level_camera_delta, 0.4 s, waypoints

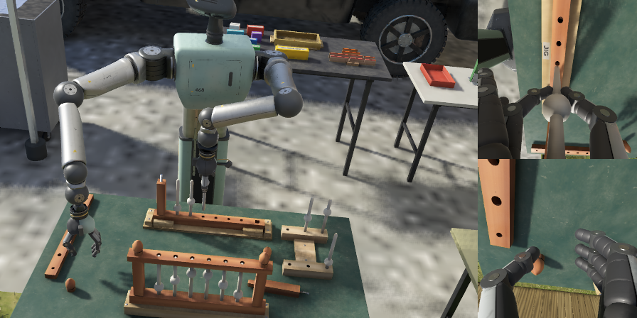R -429 1335 1271, 6 99 -16, 96 -1 30, 49, tips 0 -34 145, 23 33 147, 0 33 147, -23 33 147. L -22 1217 1531, 0 100 0, -5 0 -100, 7, tips 0 12 144, 23 -89 140, 0 -12 146, -23 -79 145. Base. Camera 2199, 5 57 82, 100 -9 0

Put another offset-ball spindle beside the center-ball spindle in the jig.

R500500500500500500501t500500500i500500500m500500500r500500500 L500535499500500500493t500487494i500500500m500520490r500500500 B500500500
